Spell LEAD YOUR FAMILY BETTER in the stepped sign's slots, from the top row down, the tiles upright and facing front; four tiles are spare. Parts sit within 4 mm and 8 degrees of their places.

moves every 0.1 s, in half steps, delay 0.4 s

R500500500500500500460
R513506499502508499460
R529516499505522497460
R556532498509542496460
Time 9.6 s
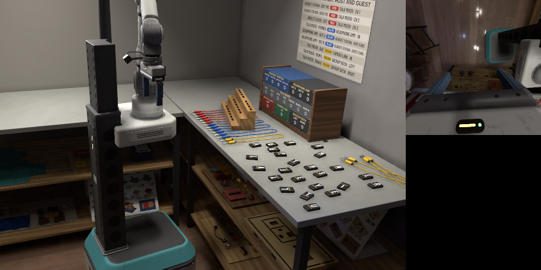C522 R459612615499600500452500587110e444525702

R580544495511560497460
R596552495516574496460
R602556495516580496465
R604556495517584496500
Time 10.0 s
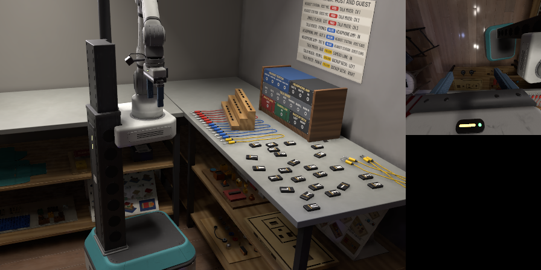C522 R463614615501600502460498592092e445525701

R604556495517584496500
R605554494517584498500
R602554495517584498500
R602552495518584501500
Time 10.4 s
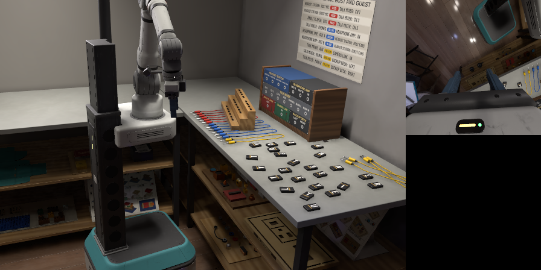C522 R481624614506599510509489599056e451528691

R603554493518584501500
R603554493518584501500
R603552493518586501500
R601550493520584501500
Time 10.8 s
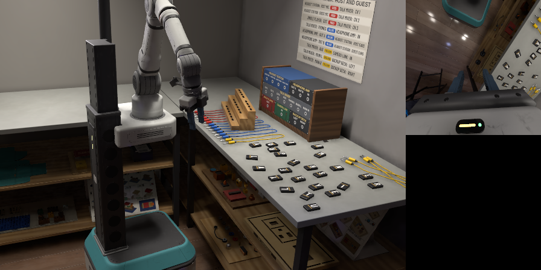C522 R502635613514598516562479576044e459534680

R601550493520584501500
R599552492521584499500
R599552492521584499500
R599552490523584500500
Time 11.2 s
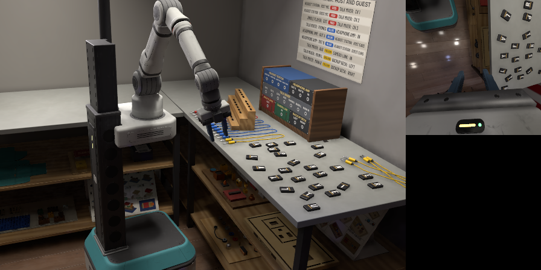C522 R523646612523596517593473526044e469541672

R599552490523584500500
R599552492523584498500
R597550492523582498500
R596552489524582496500
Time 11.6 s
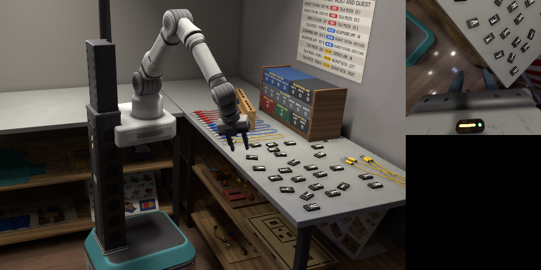C522 R542657610532594515591475468044e479549666

R594552489524582494500
R587552491524580494500
R579550491523576491500
R560552492518558494500
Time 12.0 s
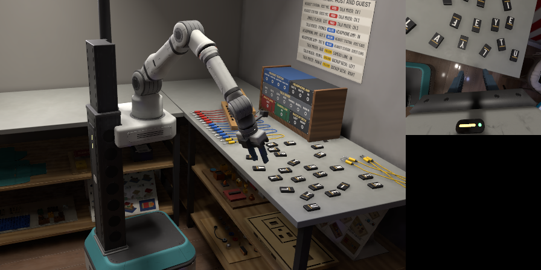C522 R562667609539591510558484420044e489559663

R536552497509534496500
R517540496502514499500
R504522499
R502506499500500500500
